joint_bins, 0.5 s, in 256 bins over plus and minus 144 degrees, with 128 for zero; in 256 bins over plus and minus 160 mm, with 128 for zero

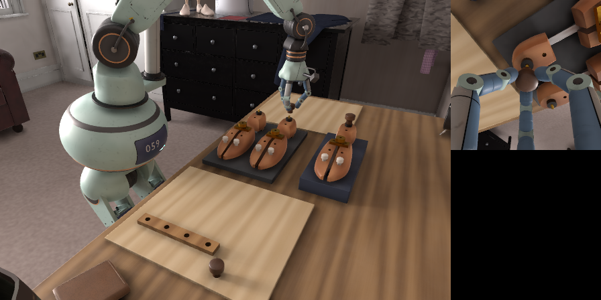R joints -38 34 99 -7 42 -168, 395 320 128, 0 1 -100, -86 -50 0, 25, tips 0 -20 146, 18 11 146, -17 10 146. Torso joints 281. Base. Camera 701 -684 538, -42 76 -49, 88 48 0

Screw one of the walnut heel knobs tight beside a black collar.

128 129 129 128 127 128 18 128 128 128 128 128 128 128 128 128 128 128 128 128
